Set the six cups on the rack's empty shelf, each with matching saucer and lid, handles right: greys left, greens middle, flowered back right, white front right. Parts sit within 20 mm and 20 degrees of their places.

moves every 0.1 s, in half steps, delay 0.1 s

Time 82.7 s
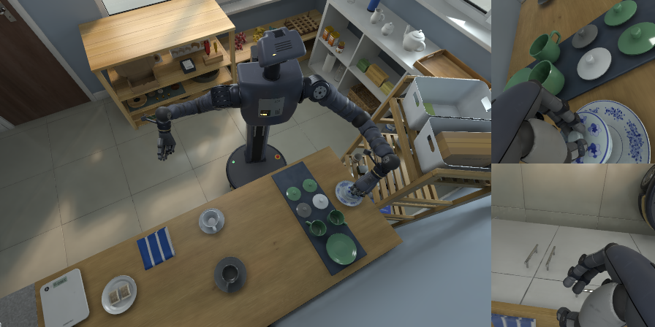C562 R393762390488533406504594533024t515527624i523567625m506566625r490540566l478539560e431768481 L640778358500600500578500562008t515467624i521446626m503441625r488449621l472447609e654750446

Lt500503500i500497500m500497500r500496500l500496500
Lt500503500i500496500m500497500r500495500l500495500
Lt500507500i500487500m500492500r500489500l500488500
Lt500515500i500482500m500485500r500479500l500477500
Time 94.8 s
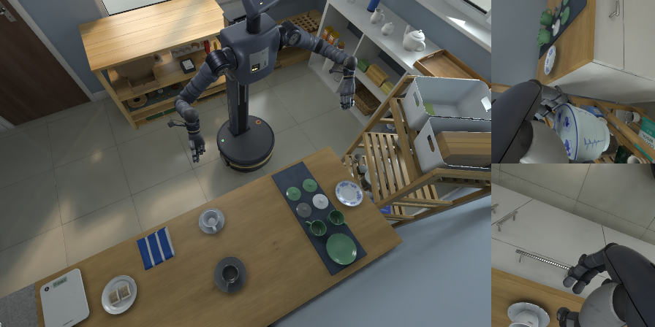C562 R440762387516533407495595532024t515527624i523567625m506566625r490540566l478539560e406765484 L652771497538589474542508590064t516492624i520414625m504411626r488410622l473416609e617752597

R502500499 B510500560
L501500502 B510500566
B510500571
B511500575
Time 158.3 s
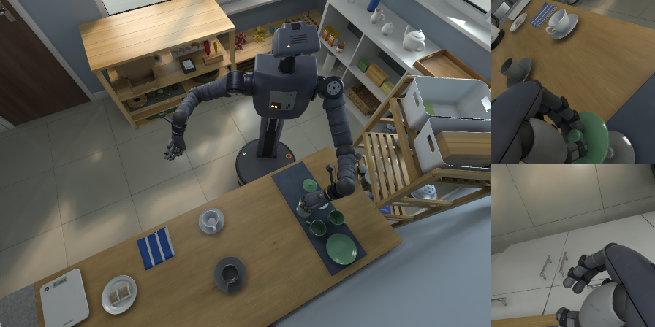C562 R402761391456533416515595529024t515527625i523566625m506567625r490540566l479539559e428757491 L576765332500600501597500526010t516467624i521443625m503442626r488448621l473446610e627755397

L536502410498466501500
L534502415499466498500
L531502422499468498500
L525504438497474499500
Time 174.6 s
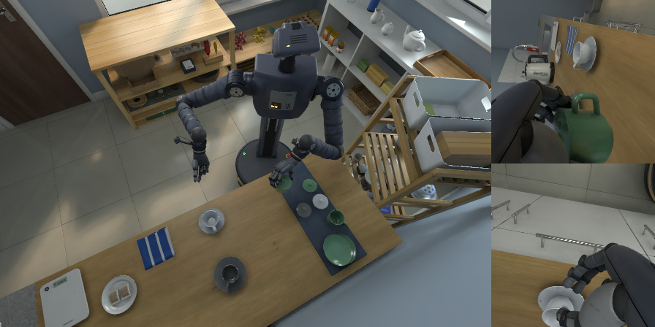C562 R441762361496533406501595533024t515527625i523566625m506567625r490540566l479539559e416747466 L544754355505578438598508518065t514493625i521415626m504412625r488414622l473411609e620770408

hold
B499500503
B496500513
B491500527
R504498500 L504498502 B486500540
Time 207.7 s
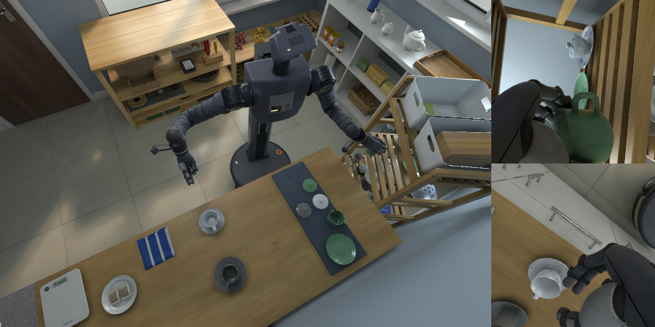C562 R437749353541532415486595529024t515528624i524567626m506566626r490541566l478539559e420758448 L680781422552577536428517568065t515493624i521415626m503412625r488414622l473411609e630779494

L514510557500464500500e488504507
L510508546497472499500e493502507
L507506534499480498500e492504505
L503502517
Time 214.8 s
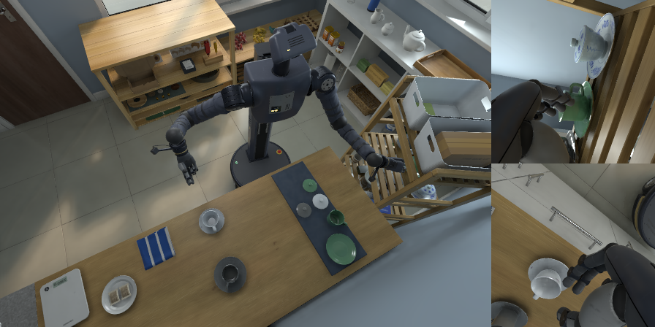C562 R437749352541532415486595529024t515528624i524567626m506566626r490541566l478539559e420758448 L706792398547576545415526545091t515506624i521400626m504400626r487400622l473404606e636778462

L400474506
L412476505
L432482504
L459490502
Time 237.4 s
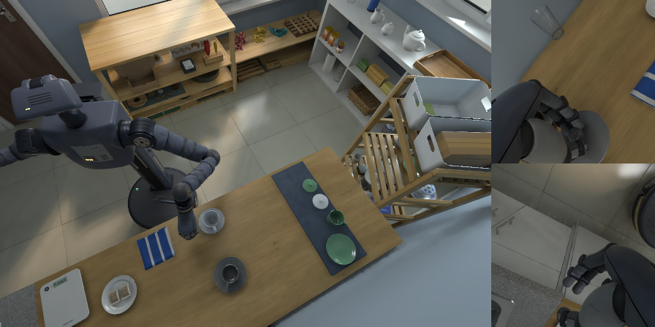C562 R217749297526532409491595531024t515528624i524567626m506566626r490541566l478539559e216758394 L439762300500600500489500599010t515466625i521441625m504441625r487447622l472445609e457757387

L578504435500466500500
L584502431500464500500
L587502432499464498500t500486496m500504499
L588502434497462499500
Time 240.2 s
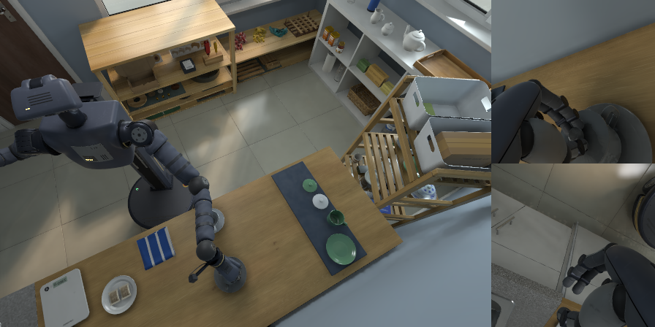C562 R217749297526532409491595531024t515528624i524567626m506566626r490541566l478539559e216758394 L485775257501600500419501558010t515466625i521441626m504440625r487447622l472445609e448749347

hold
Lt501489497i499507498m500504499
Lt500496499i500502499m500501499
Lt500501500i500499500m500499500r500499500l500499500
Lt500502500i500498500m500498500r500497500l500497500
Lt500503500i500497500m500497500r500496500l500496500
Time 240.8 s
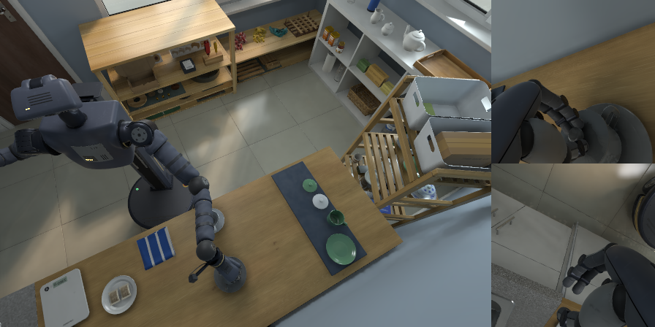C562 R217749297526532409491595531024t515528624i524567626m506566626r490541566l478539559e216758394 L485775257501600500419501558013t515467625i522440626m504439626r487446622l472444609e448749347

Lt500504500i500496500m500496500r500495500l500495500
Lt500512499i500489500m500488500r500487499l500484500
Lt500522499i500482500m500484500r500477500l499482501
Lt500529498i500477500m500479500r500472500l498474500
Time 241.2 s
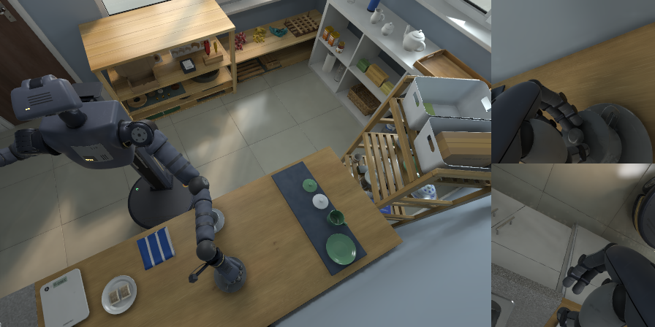C562 R217749297526532409491595531024t515528624i524567626m506566626r490541566l478539559e216758394 L485775257500600500419500558029t515475625i521431626m504431626r487436622l472432610e448749347

Lt500526499i500475499m500477500r500471500l499475497
Lt500520500i500478500m500477500r500477500l500480494
Lt500510500r500485499l502489495
Lt500504500l501493496
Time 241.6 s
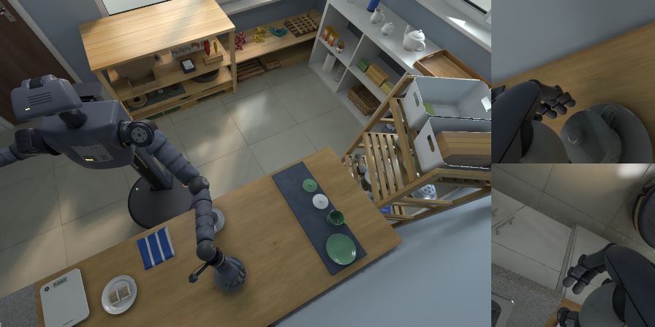C562 R217749297526532409491595531024t515528624i524567626m506566626r490541566l478539559e216758394 L485775257500600500419500558091t515507624i522400626m504402626r487401622l471405607e448750347

Ll500494497
hold
hold
hold
hold
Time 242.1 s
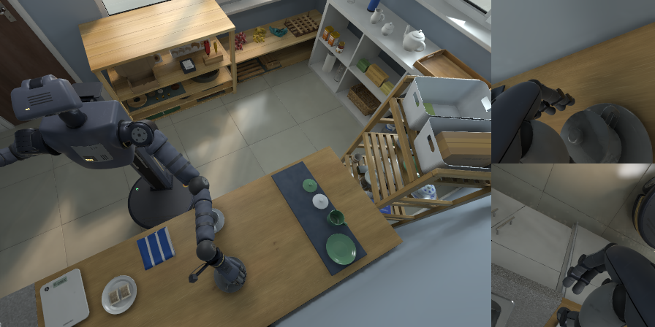C562 R217749297526532409491595531024t515528624i524567626m506566626r490541566l478539559e216758394 L485775257501600500419500558094t515509624i521400626m504398626r487397621l472400605e448750347

L500498500
L500490500
L500480500
L500476500503502493500
L497476499510502486500
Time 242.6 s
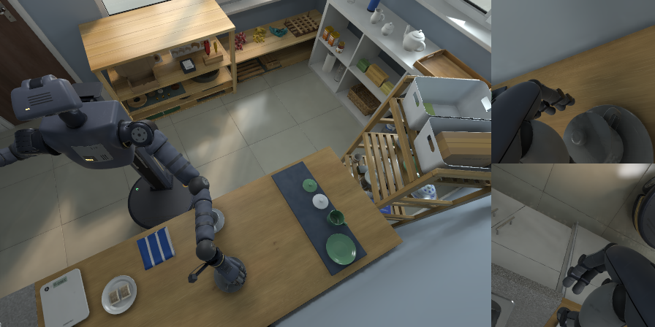C562 R217749297526532409491595531024t515528624i524567626m506566626r490541566l478539559e216758394 L485772257501600500419501558094t515509624i521400626m504398626r487397621l472400605e448749347

L495486496517502478500
L494494494519504474500
L495500496517504478500
L498500497511502484500
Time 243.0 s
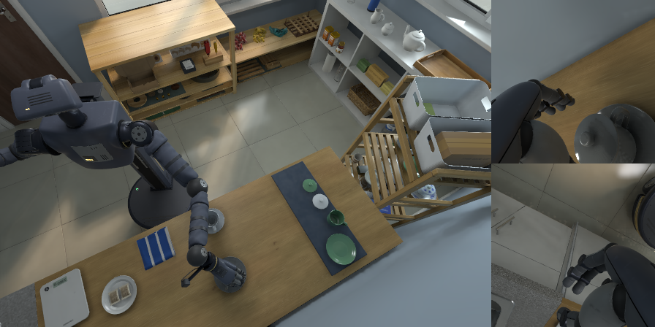C562 R217749297526532409491595531024t515528624i524567626m506566626r490541566l478539559e216758394 L485769257518598512421507561094t515509624i521400626m504398626r487397621l472400605e447746344

L499500498506500491500
hold
hold
hold
L499508498507500496500
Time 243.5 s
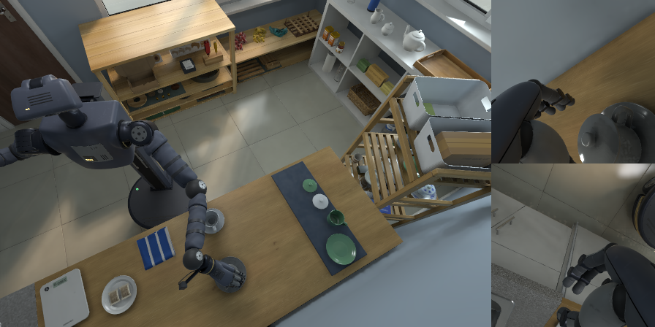C562 R217749297526532409491595531024t515528624i524567626m506566626r490541566l478539559e216758394 L485769257523596516421509561094t515509624i521400626m504398626r487397621l472400605e446746342

L498518497513498490500
L494526494518498487500
L493534493523498484500
L494536490525498480500
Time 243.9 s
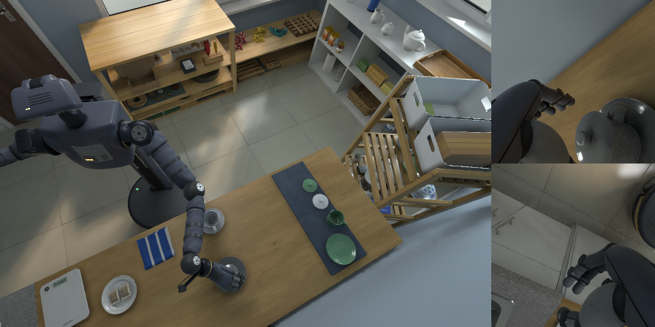C562 R217749297526532409491595531024t515528624i524567626m506566626r490541566l478539559e216758394 L485774256530591527421508561094t515509624i521400626m504398626r487397621l472400605e442745337

L495536492525498480500
L497534495520498483500
L500534500515498486500
L503528505
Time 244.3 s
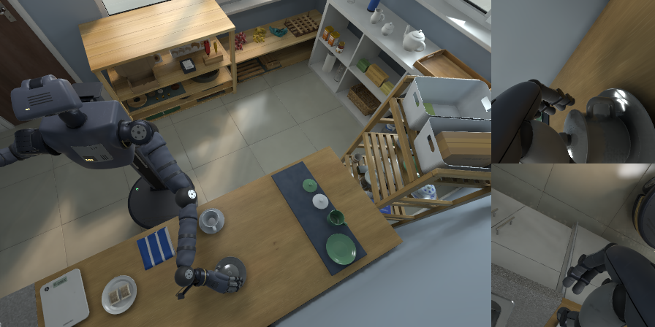C562 R217749297526532409491595531024t515528624i524567626m506566626r490541566l478539559e216758394 L484781255542580542421509561094t515508624i521400626m504398626r487397621l472400605e434743330

L504520507503500498500
hold
L500504500
hold
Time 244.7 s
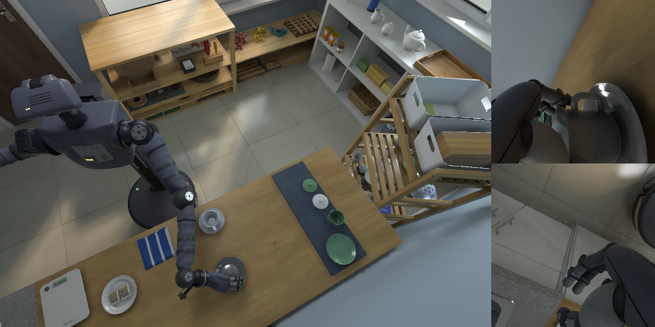C562 R217749297526532409491595531024t515528624i524567626m506566626r490541566l478539559e216758394 L485785256543578545421508561094t515508624i521400626m504398626r487397621l472400605e434744330

hold
Lt500494500i500500499m500503499r500505500l500504502
Li500501499m500504499r500506500l500505502
Lt500494500m500505500r500506500
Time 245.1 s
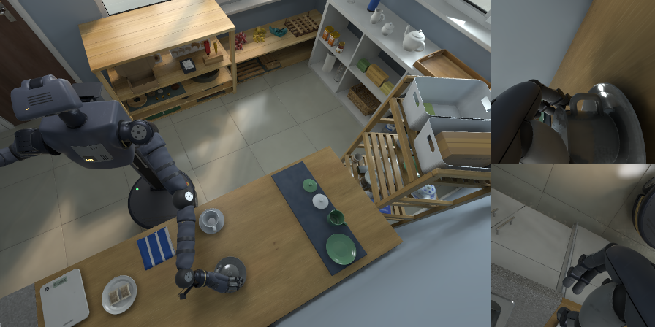C562 R217749297526532409491595531024t515528624i524567626m506566626r490541566l478539559e216758394 L485785256543578545421508561092t515507624i521401626m504399625r487398621l472401605e433744330

Lt500494500m500506500r500506500l500505502
Lt500494500i500496498m500506500r500506500l500506502
Lt500494500i500496498m500505500r500506500l500506501
Lt500494500i500491497m500505500r500506500l500503500
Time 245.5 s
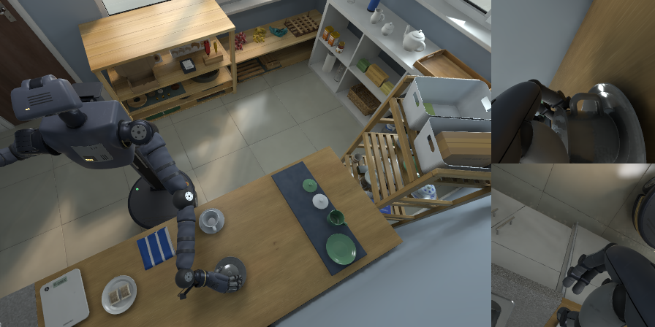C562 R217749297526532409491595531024t515528624i524567626m506566626r490541566l478539559e216758394 L485785256543578545421508561078t515499624i521405627m504406625r487407621l473411609e434744330

Lt500499500m500505500r500506500l499500499
Li500492498m500505500r500506500l499497498
Lm500501500r500501500l499497498
Lt500489500i499500500m500501500r500495500l499490497
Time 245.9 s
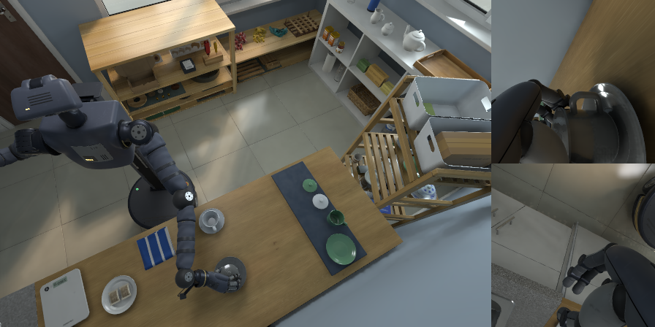C562 R217749297526532409491595531024t515528624i524567626m506566626r490541566l478539559e216758394 L485785256543578545421508561076t515497624i521400626m504412625r487413621l474418611e434744330

Lt500480500i500507502m500502500
Lt501475499i500511503m500505500
Lt500480498m500510499r501501500
Li500505501m500514499r501506500
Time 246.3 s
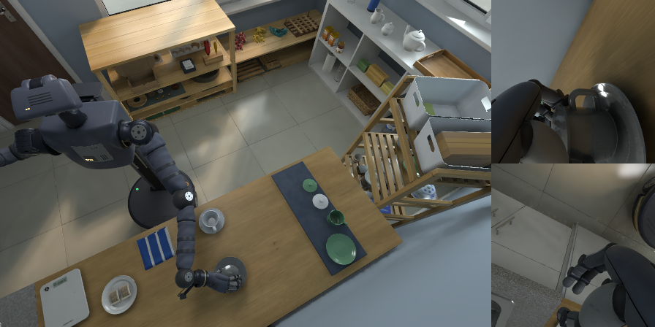C562 R217749297526532409491595531024t515528624i524567626m506566626r490541566l478539559e216758394 L485785256543578545421508561068t516489625i521404627m504407625r487408621l473410609e434744330

Lm501515499
hold
L500498500t499482498i500502500
L498484501
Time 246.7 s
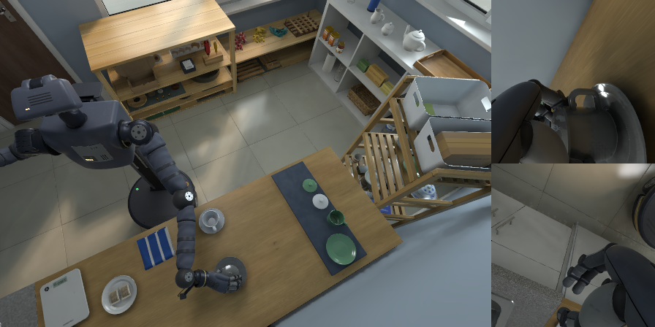C562 R217749297526532409491595531024t515528624i524567626m506566626r490541566l478539559e216758394 L485785256543578545421508561067t516490625i521407628m504409626r487410621l473410609e434744330

L498466501
L501446502
L498430501497502499500
L493426504497508499500
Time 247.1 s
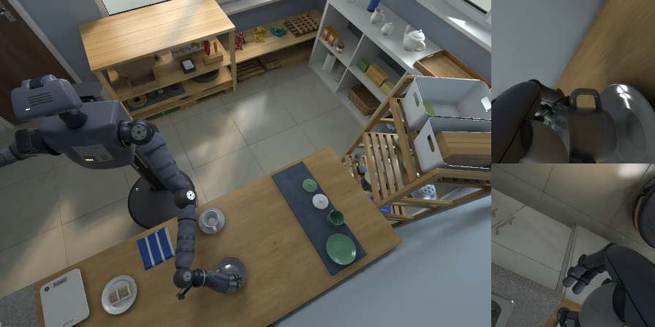C562 R217749297526532409491595531024t515528624i524567626m506566626r490541566l478539559e216758394 L485777256543578544422508562066t517490625i521408628m504409626r487410621l473409609e435743330

L487430506500514500500
L483434506502524499500e536494527
L475436509500532500500t497481498i500499500
L470444512500534500500
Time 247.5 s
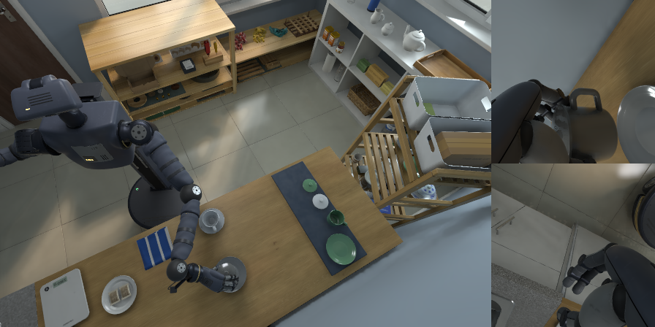C562 R217749297526532409491595531024t515528624i524567626m506566626r490541566l478539559e216758394 L481760257551579535434509575067t517490625i521407628m504409626r487410621l473409609e444741337

L462452512500534500500t497482498i500502501m500512499r500503501
L452470513500536500500
L440488516500536500500
L435496517500534500500
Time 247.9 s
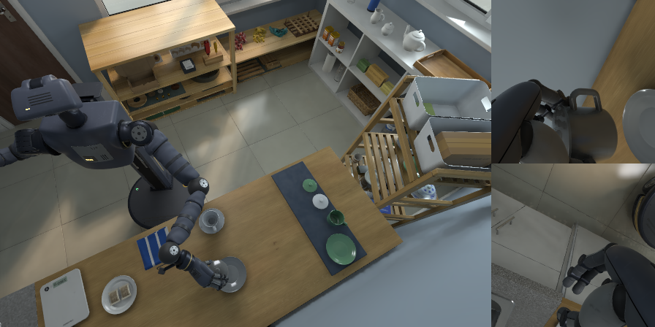C562 R217749297526532409491595531024t515528624i524567626m506566626r490541566l478539559e216758394 L472753259558578522454510588067t516490625i521407628m504409626r487410622l473409609e449743343

L435498517501534502500
L433500518501536502500
L433500518500536500500
L433498518500534500500t496482498
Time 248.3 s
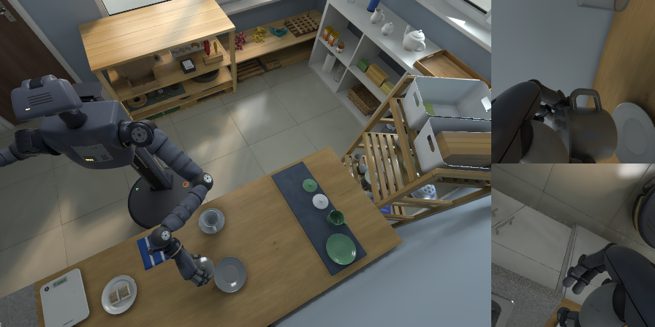C562 R217749297526532409491595531024t515528624i524567626m506566626r490541566l478539559e216758394 L458753262562578505480509598067t517490625i521407628m504409626r487410622l473409609e452746351

L433498518500534500500e512502523
L435500517500536500500e514498522
L435500517501536502500
L435500517501534502500
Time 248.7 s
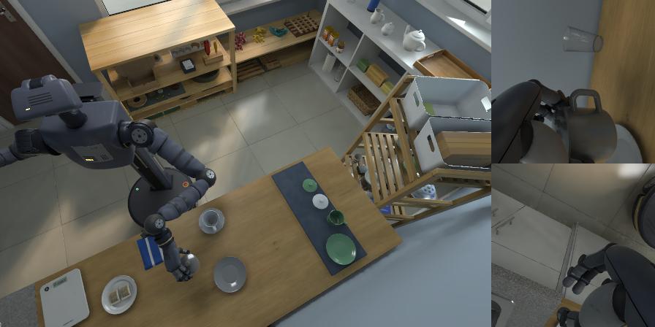C562 R217749297526532409491595531024t515528624i524567626m506566626r490541566l478539559e216758394 L443753265561578488508509599067t515490625i521407628m504409626r487410622l473409609e455748357

L435498517500534500500
L435498517500536500500
L436500518500536500500
L438500517500534500500
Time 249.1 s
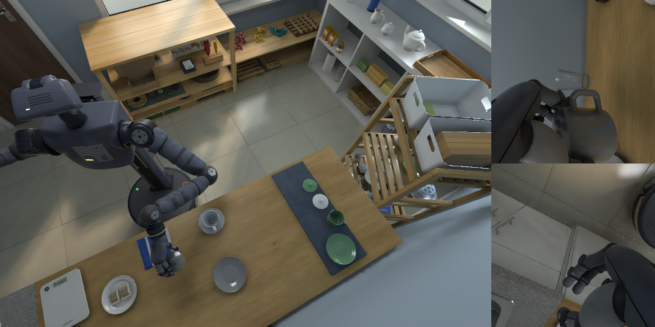C562 R217749297526532409491595531024t515528624i524567626m506566626r490541566l478539559e216758394 L428753269556578472534509594067t515490625i521407628m504409626r487410622l473409609e457748360

L437500516500536500500
L437502516501536502500
L440502516501534502500
L452504513500528500500
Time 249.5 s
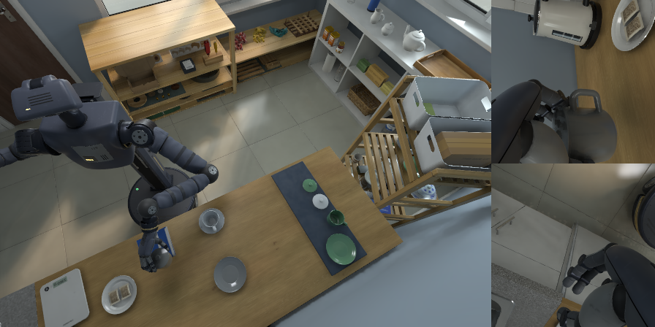C562 R217749297526532409491595531024t515528624i524567626m506566626r490541566l478539559e216758394 L414754272546578458558509581067t515490625i521407628m504409626r487410622l473409609e458748362

L466504509500520500500
L482502504500510500500
hold
hold
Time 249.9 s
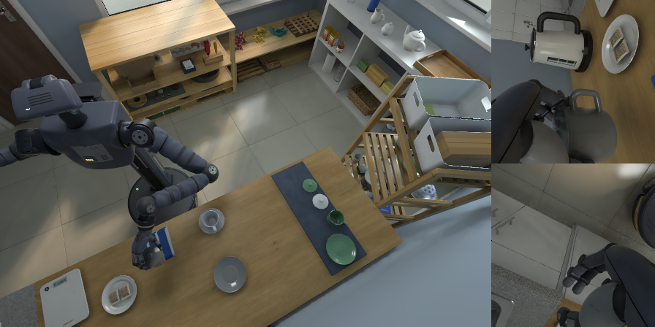C562 R217749297526532409491595531024t515528624i524567626m506566626r490541566l478539559e216758394 L407755273541578453568509573067t515490625i521407628m504409626r487410622l473409609e458748363

hold
L501498502 B500500501
B500500505
B500500512
B500500519
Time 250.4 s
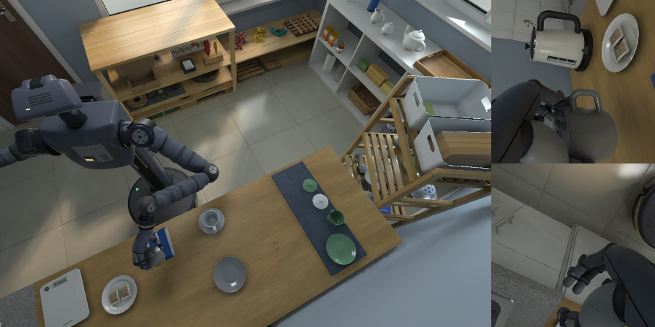C562 R218749296527532409491595531024t515528624i524567626m506566626r490541566l478539559e216758393 L408755274541578453567509574067t515490625i521407628m504409626r487410622l473409609e458748364

B500500525
B500500530
R502500499 L501498502 B500500536
B500500541
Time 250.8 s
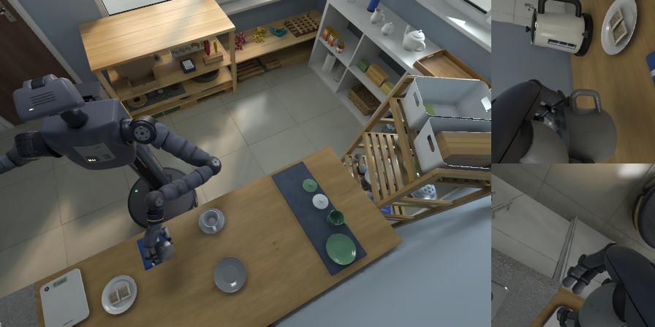C562 R229749285535532412488595530024t515528624i524567626m506566626r490541566l478539559e217758381 L421755282546578458560509580067t515490625i521407628m504409626r487410622l473409609e461748377

L501498502 B500500546
B500500551
Lt498481498i499503500m501513498 B500500556
L501500502 B500500560
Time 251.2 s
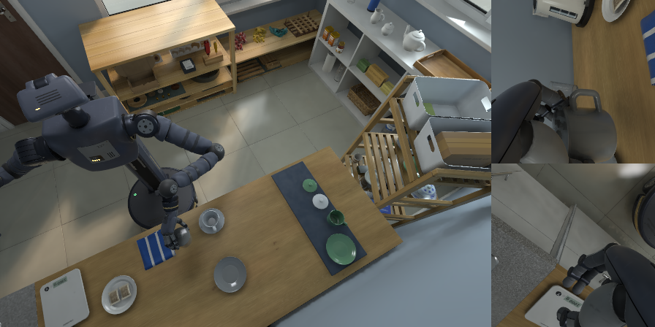C562 R248749270549532419483595528024t515528624i524567626m506566626r490541566l478539559e222758363 L438755297552578465546509588067t515490625i521408628m504409626r487410622l473409609e463748397

B500500564
B500500568
B500500571
R503498501 B500500574
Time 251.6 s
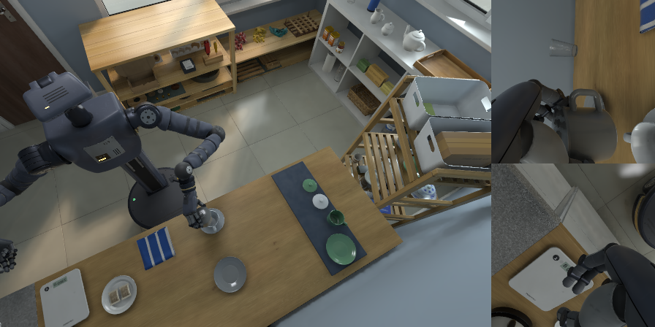C562 R277749255564532431478595524024t515528624i524567626m506566626r490541566l478539559e232758341 L458755321558578477527509596066t515490625i521409628m504409625r487410622l473409609e461748424

L499498503 B500500577
R500500500 B500500580
B500500581
B500500582
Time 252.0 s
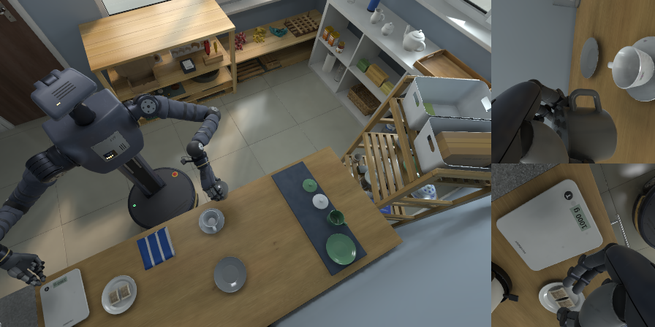C562 R315749246579532448473595517024t515528624i524567626m506566626r490541566l478539559e250758318 L474755354562578491503509600066t515490625i521409628m504409625r487410622l473409609e452748455

B500500583
B500500584
B500500583
B500500583
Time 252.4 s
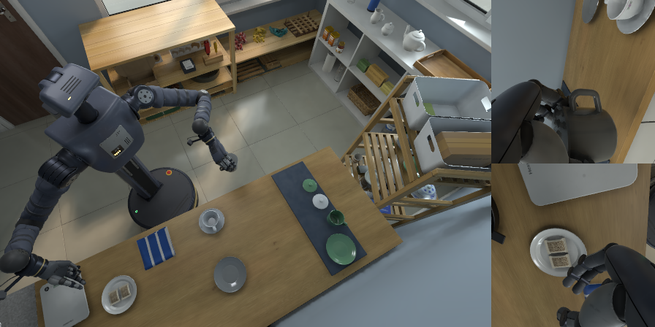C562 R350749246589532468469595511024t515528624i524567626m506566626r490541566l478539559e267758303 L481755387562578505480509598066t515490625i521409628m504409625r487410622l473409609e439748477

B500500582
B500500581
B500500578
B500500576
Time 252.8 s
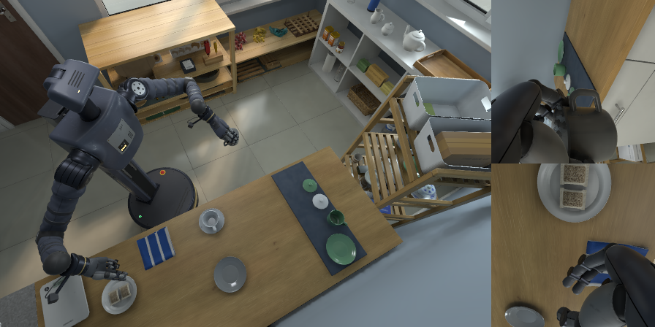C562 R393749257594532494468595502024t515528624i524567626m506566626r490541566l478539559e301758288 L479755429558578523454509588066t515490625i521409628m504409625r487410622l473409609e410748506

B500500573
B500500570
B500500567
B500500563
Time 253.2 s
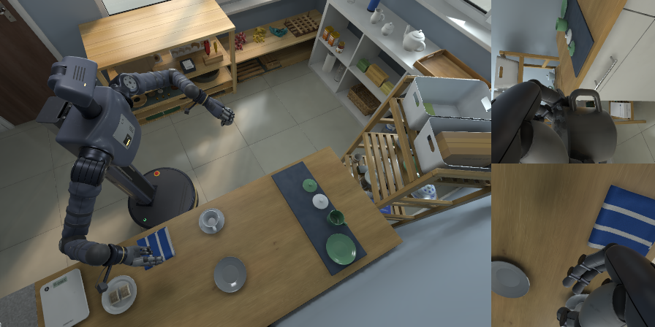C562 R423749273593532514468595495024t515528624i524567626m506566626r490541566l478539559e327758283 L469755460552578535436509576066t515490625i521409628m504409625r487410622l473409609e386748521

L499498498 B500500559
R497500499 B500500554
B500501549
Li501501501 B500501544
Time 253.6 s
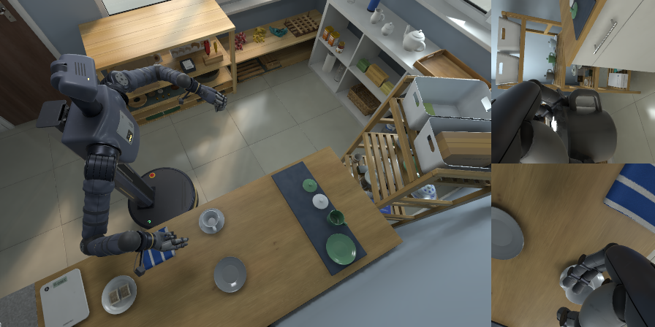C562 R444749291590532530469595489024t515528624i524567626m506566626r490541566l478539559e347758284 L457755482545578543424509564066t515490625i521409628m504409625r487410622l473409609e365748528

B500501539
R499500498 L501498497 B499501533
B500501527
B500501522
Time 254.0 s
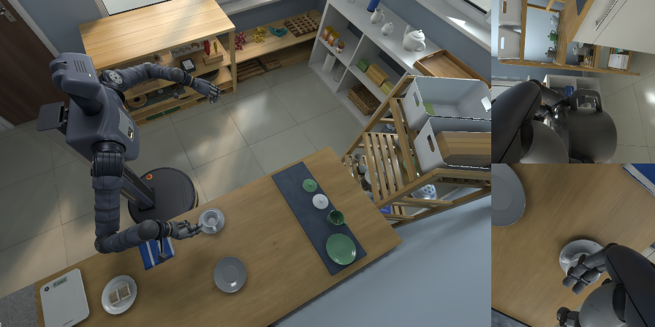C562 R454749302586532539470595486024t515528624i524567626m506566626r490541566l478539559e357758286 L449755493541578547418509556067t515490625i522408628m504409625r487410622l473409609e354748530

R499500498 B500501516
R498500497 L502498499 B500501509
B500501504
hold
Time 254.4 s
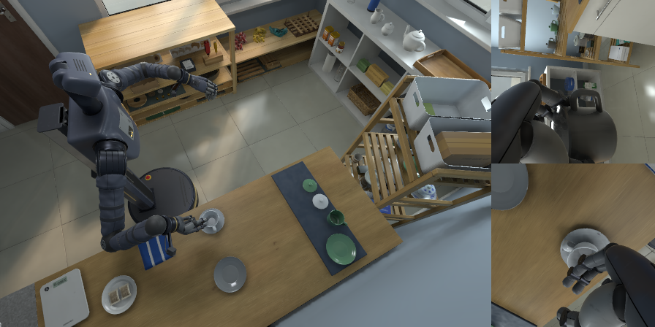C562 R458749307585532542471595485024t515528624i524567626m506566626r490541566l478539559e363758287 L445755498539578549416509553067t515490625i522408628m504409625r487410622l473409609e347748531

hold
hold
R503512482497500507500 B500500500
R507528463494500513500
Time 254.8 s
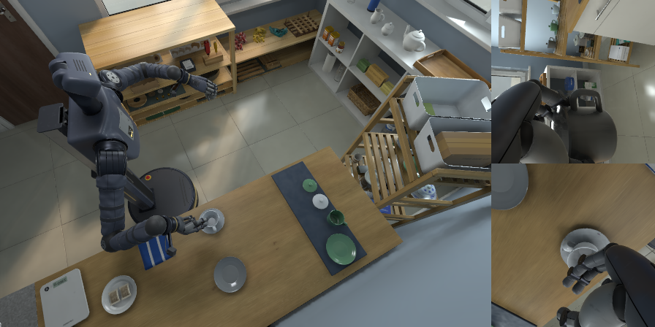C562 R458749306584533542471594485024t515528624i524567626m506566626r490541566l478539559e363758287 L445755498539578549415509553067t515490625i522408628m504409625r487410622l473409609e347748531

R513544440493502519500
R516552424489502523500
R516556415487502525500
R514554416486504527500
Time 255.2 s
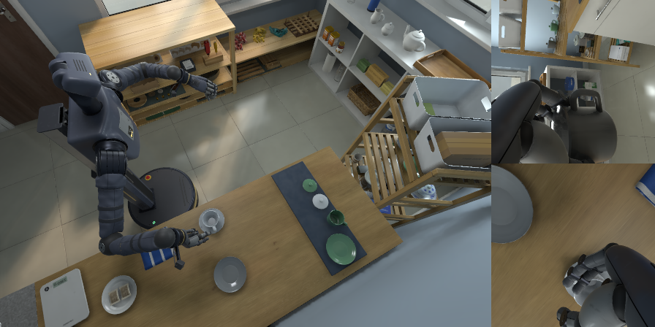C562 R461760292578549539456587479024t515528624i524567626m506566626r490541566l478539559e364753284 L445755498539578549415509553067t515490625i522408628m504409625r487410622l473409609e347748531

R513550414486504527500
R512550413486502527500
R511548411486502527500 Lt499481498i499503500
R511544411486504527500
